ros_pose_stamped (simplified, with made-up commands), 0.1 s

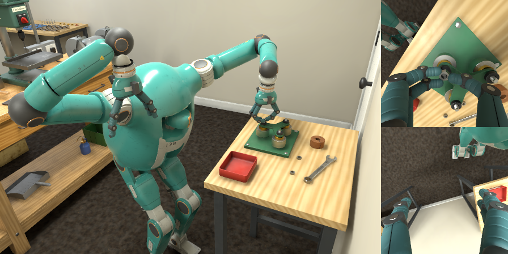R 280 -300 1161, 0 0 -100, 0 100 0, 126, tips 0 -75 146, 12 74 147, -12 74 147. L 380 286 938, -2 1 -100, 61 79 -1, 8, tips 0 14 130, 12 -13 130, -12 -9 130. Base. Camera 957 -749 1591, -61 62 -50, 73 68 -5
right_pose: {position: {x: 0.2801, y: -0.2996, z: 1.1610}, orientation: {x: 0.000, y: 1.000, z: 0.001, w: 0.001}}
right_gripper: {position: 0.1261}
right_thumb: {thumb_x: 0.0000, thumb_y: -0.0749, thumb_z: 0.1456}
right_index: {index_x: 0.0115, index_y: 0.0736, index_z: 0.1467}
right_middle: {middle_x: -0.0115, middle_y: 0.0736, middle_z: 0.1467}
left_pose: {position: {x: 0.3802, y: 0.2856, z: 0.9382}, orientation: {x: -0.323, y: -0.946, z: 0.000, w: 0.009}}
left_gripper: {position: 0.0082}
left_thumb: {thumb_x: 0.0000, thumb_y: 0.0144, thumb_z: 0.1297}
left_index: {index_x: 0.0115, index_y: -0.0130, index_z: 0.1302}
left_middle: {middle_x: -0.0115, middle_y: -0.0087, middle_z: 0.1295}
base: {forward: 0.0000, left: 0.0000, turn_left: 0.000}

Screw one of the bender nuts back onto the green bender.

right_pose: {position: {x: 0.2804, y: -0.2995, z: 1.1610}, orientation: {x: 0.000, y: 1.000, z: 0.001, w: 0.001}}
left_pose: {position: {x: 0.3816, y: 0.2853, z: 0.9372}, orientation: {x: -0.553, y: -0.833, z: 0.002, w: 0.006}}
left_gripper: {position: 0.0000}
left_thumb: {thumb_x: 0.0000, thumb_y: 0.0104, thumb_z: 0.1282}
left_index: {index_x: 0.0115, index_y: -0.0054, index_z: 0.1261}
left_middle: {middle_x: -0.0115, middle_y: -0.0067, middle_z: 0.1285}
base: {forward: 0.0001, left: 0.0000, turn_left: 0.000}
